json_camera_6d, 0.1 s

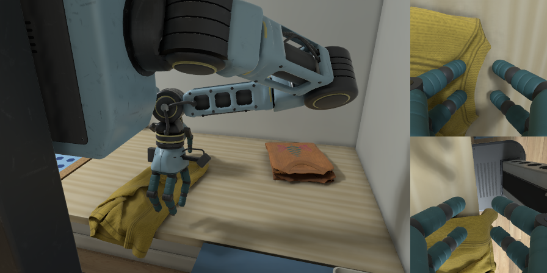R -78 149 666, -3 97 23, -37 21 -91, 25, tips 19 -21 131, 19 21 131, -19 21 131, -19 -21 131. L -77 58 1027, 15 71 69, 29 -70 65, 25, tips 19 21 131, 19 -20 131, -19 -21 131, -19 21 131. Base. Camera 465, -2 -93 -38
{"right": {"position": [-0.078, 0.149, 0.666], "rotation": [0.928, 0.109, -0.356, -0.371, 0.206, -0.905], "gripper": 0.025, "thumb": [0.019, -0.021, 0.131], "index": [0.019, 0.021, 0.131], "middle": [-0.019, 0.021, 0.131], "ring": [-0.019, -0.021, 0.131]}, "left": {"position": [-0.077, 0.058, 1.027], "rotation": [-0.946, -0.107, 0.307, 0.291, -0.701, 0.652], "gripper": 0.025, "thumb": [0.019, 0.021, 0.131], "index": [0.019, -0.020, 0.131], "middle": [-0.019, -0.021, 0.131], "ring": [-0.019, 0.021, 0.131]}, "base": [0.000, 0.000, 0.000]}

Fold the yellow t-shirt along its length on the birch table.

{"right": {"position": [-0.068, 0.140, 0.681], "rotation": [0.944, 0.103, -0.315, -0.331, 0.252, -0.910], "gripper": 0.025, "thumb": [0.019, -0.021, 0.131], "index": [0.019, 0.021, 0.131], "middle": [-0.019, 0.021, 0.131], "ring": [-0.019, -0.021, 0.131]}, "left": {"position": [-0.075, 0.056, 1.035], "rotation": [-0.947, -0.105, 0.303, 0.285, -0.710, 0.643], "gripper": 0.027, "thumb": [0.019, 0.021, 0.131], "index": [0.019, -0.022, 0.132], "middle": [-0.019, -0.021, 0.131], "ring": [-0.019, 0.021, 0.130]}, "base": [0.000, 0.000, 0.000]}
